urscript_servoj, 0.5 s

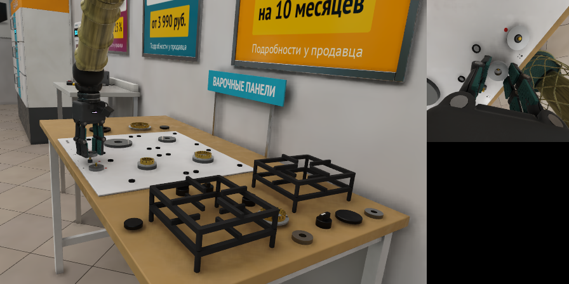R joints 116 30 46 122 -85 -54 -21, 591 -78 48, 0 0 -100, -98 -22 0, 37. Torso joints 656. Base. Camera 298 -1084 344, 59 77 -24, 81 -59 7
servoj([2.0200, 0.5167, 0.8087, 2.1275, -1.4802, -0.9339, -0.3628])
rq_move(171)
set_torso([0.656])
set_base([0.000, 0.000, 0.0000])

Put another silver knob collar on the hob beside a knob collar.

servoj([2.0064, 0.5099, 0.7953, 2.1238, -1.5002, -0.9186, -0.3525])
rq_move(255)
